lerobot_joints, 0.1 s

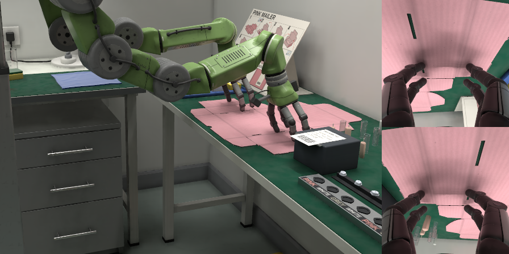R joints -6 22 30 55 29 -109 -50, 681 -163 778, 32 -6 -95, 2 100 -6, 79, tips 18 -48 147, 18 47 146, -18 48 147, -18 -48 147. L joints -6 15 59 23 23 -95 -55, 682 155 777, 32 6 -95, -2 100 6, 79, tips 18 48 147, 18 -47 146, -18 -48 147, -18 47 147. Torso joints 603. Base. Camera -136 -1403 1281, 36 87 -32, 93 -38 2
{"right_j1.pos": -5.7, "right_j2.pos": 22.4, "right_j3.pos": 29.8, "right_j4.pos": 55.5, "right_j5.pos": 29.4, "right_j6.pos": -108.7, "right_j7.pos": -49.7, "right_grip.pos": 63, "right_thumb_x.pos": 18.4, "right_thumb_y.pos": -47.7, "right_thumb_z.pos": 146.8, "right_index_x.pos": 18.4, "right_index_y.pos": 47.4, "right_index_z.pos": 146.5, "right_middle_x.pos": -18.4, "right_middle_y.pos": 47.6, "right_middle_z.pos": 146.8, "right_ring_x.pos": -18.4, "right_ring_y.pos": -47.6, "right_ring_z.pos": 146.8, "left_j1.pos": -6.5, "left_j2.pos": 14.9, "left_j3.pos": 58.9, "left_j4.pos": 23.4, "left_j5.pos": 22.5, "left_j6.pos": -94.5, "left_j7.pos": -54.5, "left_grip.pos": 63, "left_thumb_x.pos": 18.4, "left_thumb_y.pos": 47.8, "left_thumb_z.pos": 146.6, "left_index_x.pos": 18.4, "left_index_y.pos": -47.4, "left_index_z.pos": 146.4, "left_middle_x.pos": -18.4, "left_middle_y.pos": -47.6, "left_middle_z.pos": 146.7, "left_ring_x.pos": -18.4, "left_ring_y.pos": 47.2, "left_ring_z.pos": 146.7, "t1.pos": 603.3, "forward.pos": 0.0, "left.pos": 0.0, "turn_left.pos": 0.0}

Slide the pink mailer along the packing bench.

{"right_j1.pos": -6.1, "right_j2.pos": 16.7, "right_j3.pos": 31.6, "right_j4.pos": 61.3, "right_j5.pos": 30.8, "right_j6.pos": -112.2, "right_j7.pos": -48.3, "right_grip.pos": 63, "right_thumb_x.pos": 18.4, "right_thumb_y.pos": -47.2, "right_thumb_z.pos": 146.6, "right_index_x.pos": 18.4, "right_index_y.pos": 48.0, "right_index_z.pos": 146.8, "right_middle_x.pos": -18.4, "right_middle_y.pos": 48.0, "right_middle_z.pos": 146.8, "right_ring_x.pos": -18.4, "right_ring_y.pos": -48.0, "right_ring_z.pos": 146.8, "left_j1.pos": -6.8, "left_j2.pos": 6.8, "left_j3.pos": 64.7, "left_j4.pos": 26.7, "left_j5.pos": 23.2, "left_j6.pos": -96.7, "left_j7.pos": -53.8, "left_grip.pos": 63, "left_thumb_x.pos": 18.4, "left_thumb_y.pos": 47.9, "left_thumb_z.pos": 146.6, "left_index_x.pos": 18.4, "left_index_y.pos": -47.9, "left_index_z.pos": 146.7, "left_middle_x.pos": -18.4, "left_middle_y.pos": -47.9, "left_middle_z.pos": 146.7, "left_ring_x.pos": -18.4, "left_ring_y.pos": 47.6, "left_ring_z.pos": 146.7, "t1.pos": 606.1, "forward.pos": -0.1, "left.pos": -0.1, "turn_left.pos": 0.0}
